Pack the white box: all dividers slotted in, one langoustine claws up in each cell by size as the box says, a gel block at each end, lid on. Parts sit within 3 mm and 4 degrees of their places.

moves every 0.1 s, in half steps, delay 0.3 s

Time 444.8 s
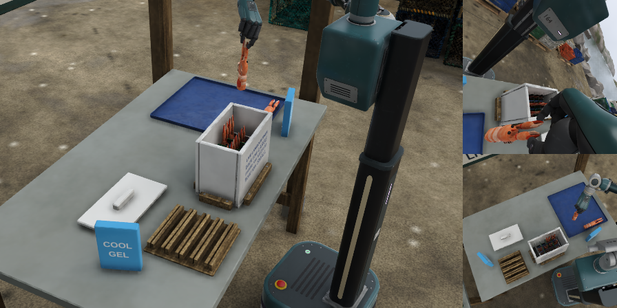C535 R522667654475596491536501407017t516525624i515569625m507545563r490543556l478542551e597629706

R480476376497552501500t500509498i501491498e467450477
R475486376499550502500e457438467
R475494376499548502500e448426453
R474502378500544500500e440418439
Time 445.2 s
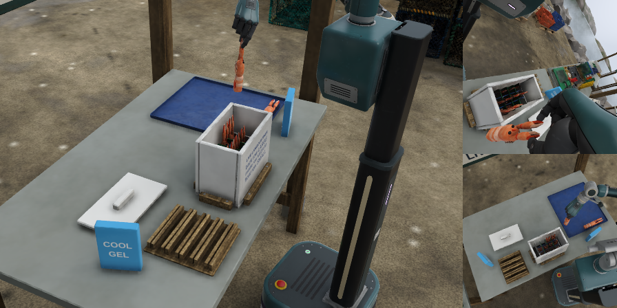C535 R518659631473596500500501400017t515525624i515569625m507545563r490543556l478542551e593618702

R473506380500538500500e435418424
R469510387499528502500e434426417
R468512397499520502500
R469514416501512503500
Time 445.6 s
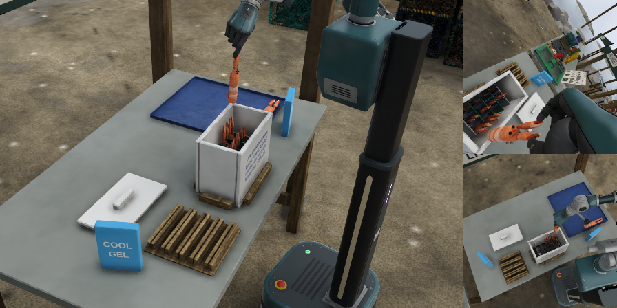C535 R513659608475596508471501404017t515525624i515569625m507545563r490543556l478542551e581602690

R475514434502508501500
R482508454
R491504472
R496502486499500502500
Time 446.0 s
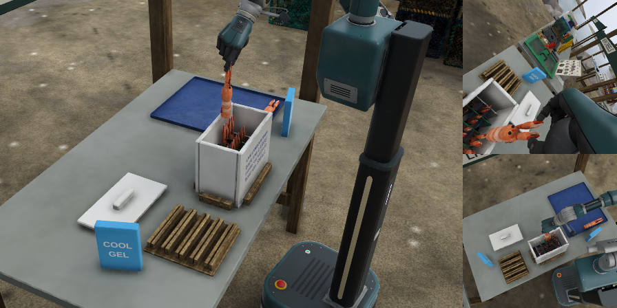C535 R507661591475596511461501408017t515525624i515569625m507545563r490543556l478542551e570593675

hold
R501500498499500502500
hold
Rt501509498
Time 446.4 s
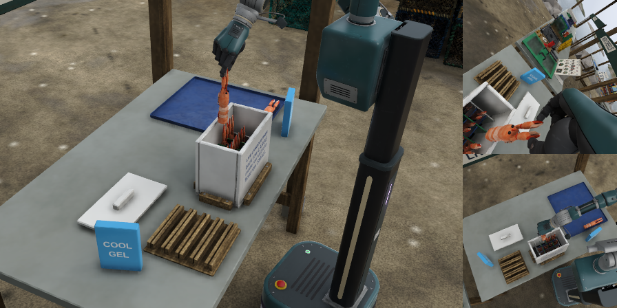C535 R506662587475596511460500408017t515525624i515569625m507545563r490543556l478542551e567593672

hold
hold
hold
hold
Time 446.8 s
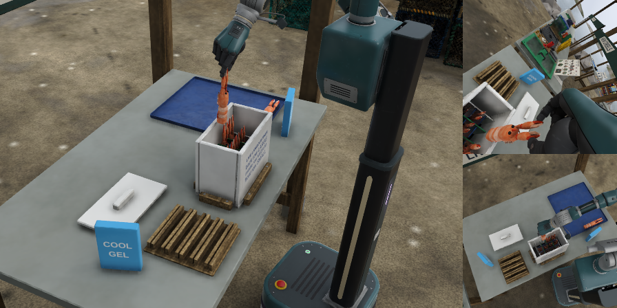C535 R506662587475596511460500408017t515525624i515569625m507545563r490543556l478542551e568593672

hold
R499502497501500498500
R499508497499500497500
R497514498498500495500e491510500
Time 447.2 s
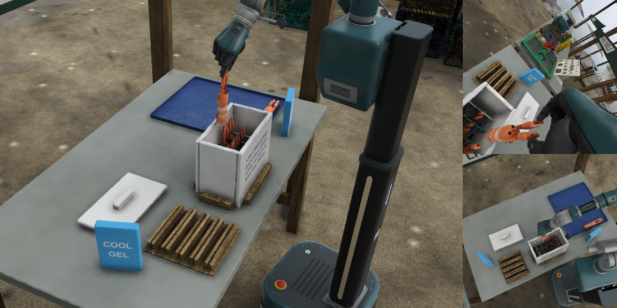C535 R506662587475596511460500408017t515525624i515569625m507545563r490543556l478542551e568593672

R497522498497500494500
R497532498498502492500
R497544498
R497552498498502495500
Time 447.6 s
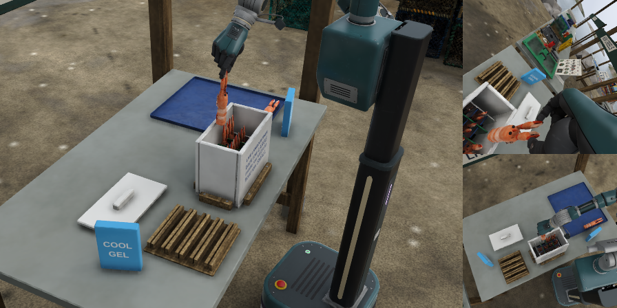C535 R505665587478597509460500408017t515525624i515569625m507545563r490543556l478542551e566594672

R497560498
R498568499499500497500e479524493
R499574497e477522487
R502578497e475524484
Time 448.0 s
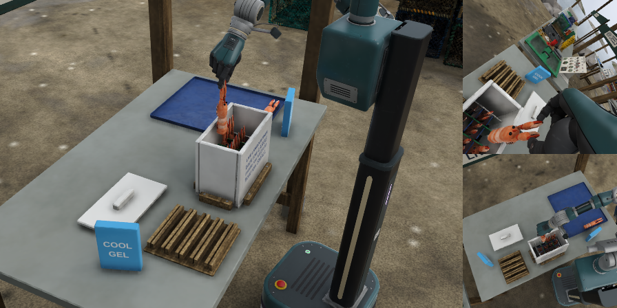C535 R504675588482598509459501409017t515525624i515569625m507545563r490543556l478542551e562600672

R502580497e474528485
R501580498e472548496
R501578498e475568509
R500574500e478570511
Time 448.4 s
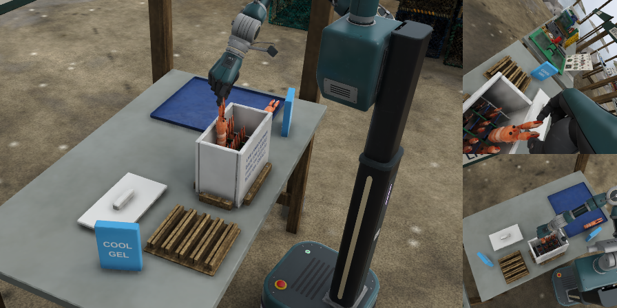C535 R504691588482598509460501408017t515525624i515569625m507545563r490543556l478542551e557604669

R501566498
R501556498
R502546497e490556506
R500538500e497560514
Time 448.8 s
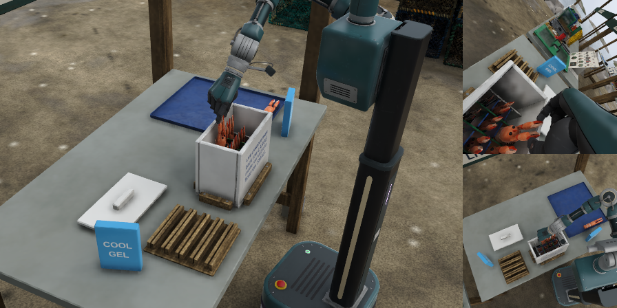C535 R504706588482598509460501408017t515525624i515569625m507545563r490543556l478542551e553617670

R500528500e499548511
R500520500
R502510497
hold
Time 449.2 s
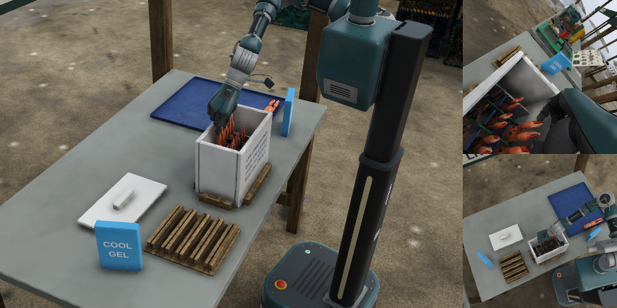C535 R504715588482598509460501408017t515525624i515569625m507545563r490543556l478542551e552627672

hold
hold
R501500498t501505499i501496499
Rt500499500i500499500
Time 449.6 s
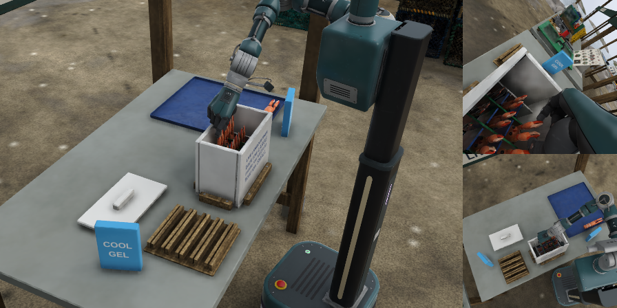C535 R504716588482598509460501408017t515525624i515569625m507545563r490543556l478542551e551629672

Ri500501500
Rt500499500i500501500
R502498497
R500496496
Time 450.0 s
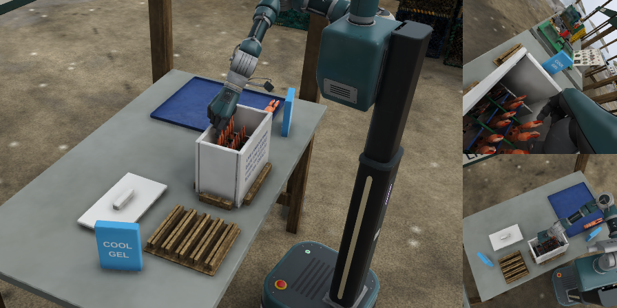C535 R504716588482598509460501408019t515523624i515570625m507545563r490543556l478542551e551629672

R500492496
R499486497
R501482498
R503478499
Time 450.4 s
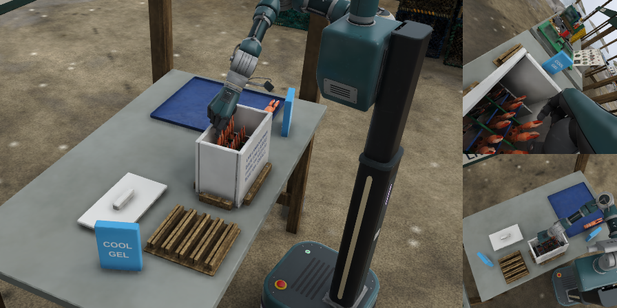C535 R504715587482598509460501408020t515523624i515571625m507545563r490543556l478542551e551628672

R504482497t500499500m500500501r500500501
R502486497
R502492497m500499505r500499502l500500503
R501496498t500499500i500501500m500500506r500498506l501498505
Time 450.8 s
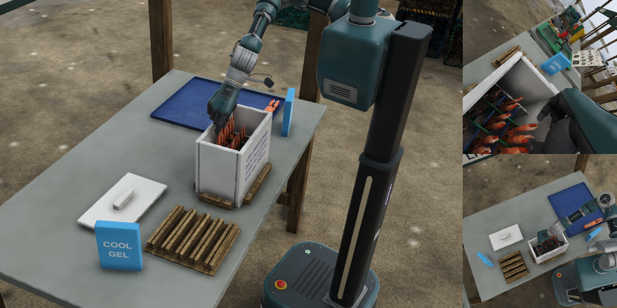C535 R504711587482598509460501408019t515523624i515571625m507545563r490543556l478542551e552625672

Rm500500506r500500505l501497506
Rm500500506r500500503l501499503
Rm500500502r500500502l500500502
R501498498m500500502r500500502l500500502
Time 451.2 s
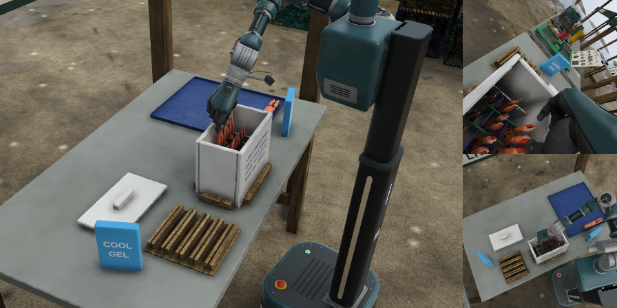C535 R504710587482598509460501408021t515522624i515571625m507544569r490541561l478540556e552624672

R501486498m500500502r500500502l501499503
R502470501500502500500r500500502l501500501
R504454521500508500500l501500501
R504446546498514499500r500499501e537456532
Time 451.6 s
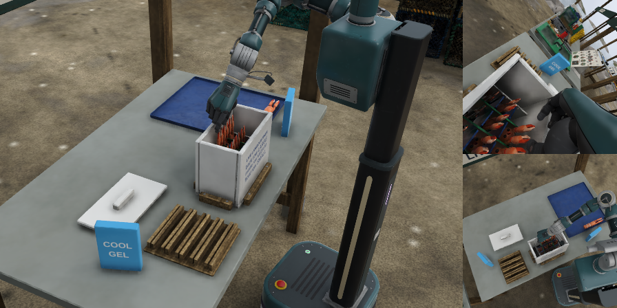C535 R504709587482598509460501408021t515522624i515572625m507544573r490541564l478539559e552624672

R507462582499524497500r500499501
R508484610497534496500
R509500627497538496500
R508500628497538496500e580500570
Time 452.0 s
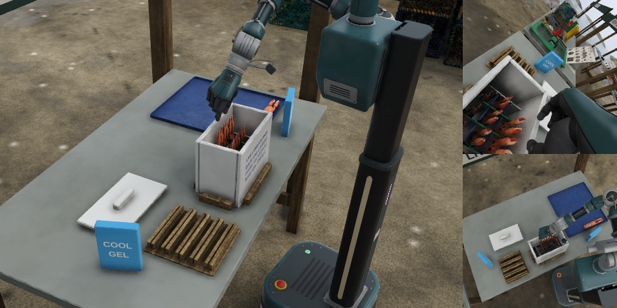C535 R505700599484598510449501414021t515522624i515572625m507544574r490540566l479539560e559616678

R509500627497538496500e580498558
R508500626497540496500e581500552
R510506625497540496500e581504548
R516508623496540495500
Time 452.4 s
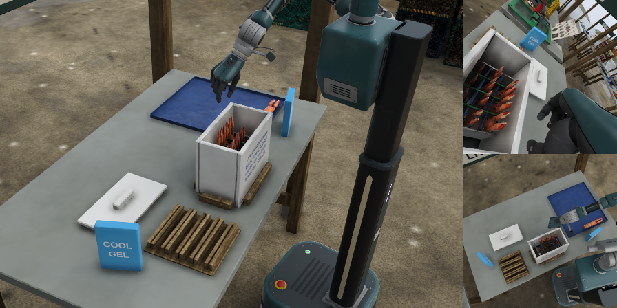C535 R506700622489599511430500428021t515522624i515572625m507544574r490540566l479539560e575617693

R526516622496540495500
R531522621497540498500
R540530616497540498500
R545534612497538498500e588526526
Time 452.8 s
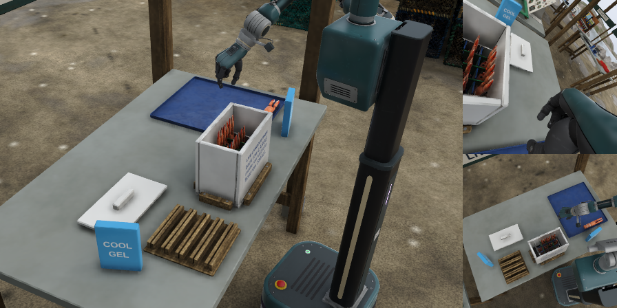C535 R510702648495599510413500451021t515522624i515572625m507544574r490540566l479539560e592619702

R553542605497538498500e585530520
R556546600498538499500e589548517
R565554593498538499500e593564513
R570558592497536501500e591556505
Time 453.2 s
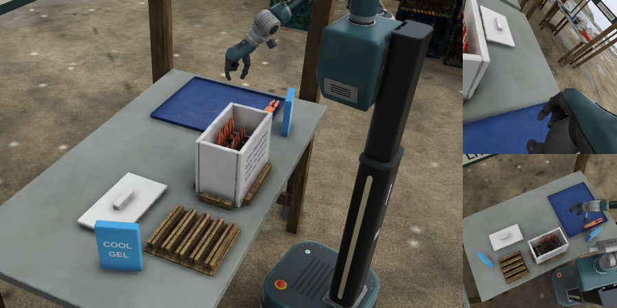C535 R520710674499600507402500479021t515522624i515572625m507544574r490540566l479539560e610625708

R573560587496534500500
R574560585496534500500
R573562582497534501500
R576564581497534501500
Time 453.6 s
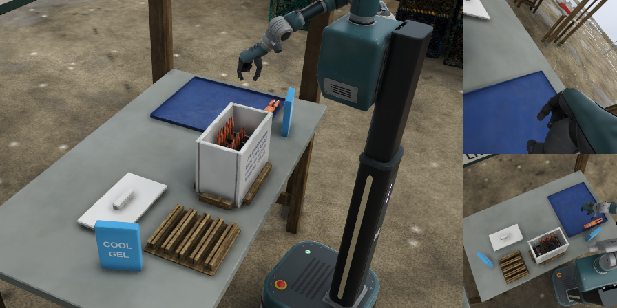C535 R535722692500600504400500504021t515522624i515572625m507544574r490540566l479539560e628635709

R576562581497534501500
R574562580497534501500
R565564573497530501500
R554566560497524501500
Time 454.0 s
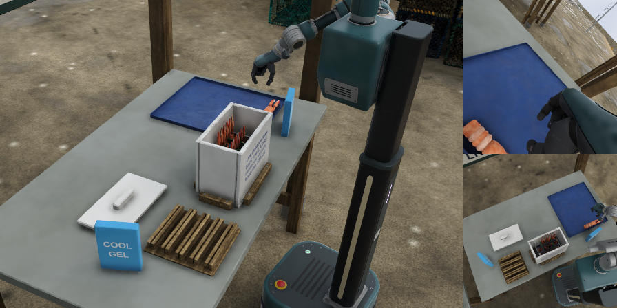C535 R550735709501600501404500527021t515522624i515572625m507544574r490540566l479539560e642642707

R532556536499516502500
R513542514
R503522499e486504504
Re492500502
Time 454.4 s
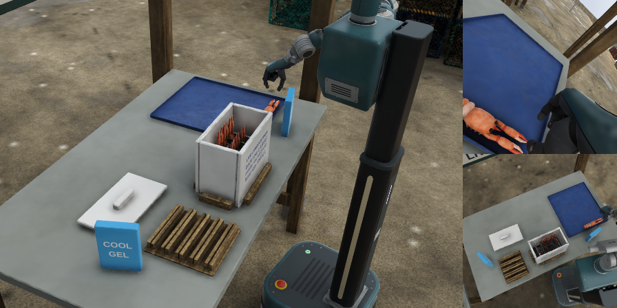C535 R559746720500600499409500541021t515522624i515572625m507544574r490540566l479539560e647646705

hold
hold
hold
R499500486503500504500t500499500i500501500
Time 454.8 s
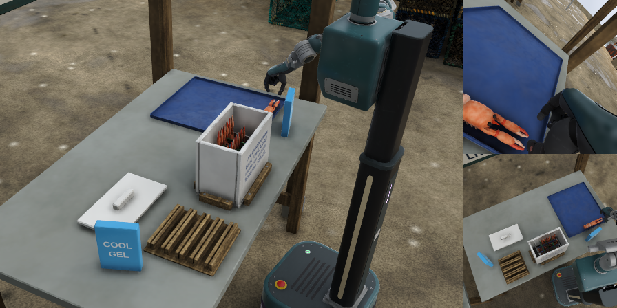C535 R559749720500600500409500541021t515522624i515572625m507544574r490540566l479539560e645647706

R497500473505500507500
R497500452509498517500
R492500436511498525500
R493502423513498530500
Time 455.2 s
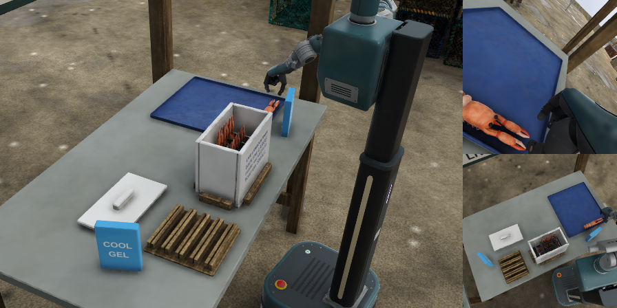C535 R559749718498600501409497541022t515522624i515573625m507544574r490540566l479539560e647649705

R489502421515498531500
R489510430514498528500
R489518441510498524500
R493524464506498515500
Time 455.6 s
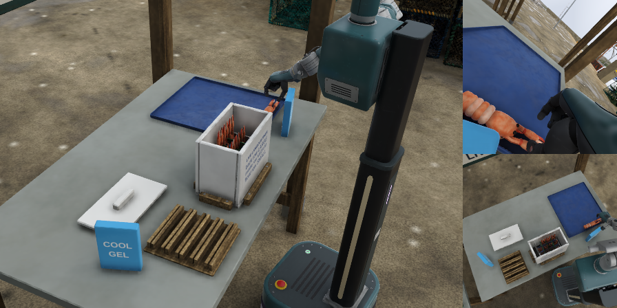C535 R557750704479597509411478539022t515521624i515573625m507544574r490540566l479539560e653656702

R494524485
R496516500
R492506502
R489500503
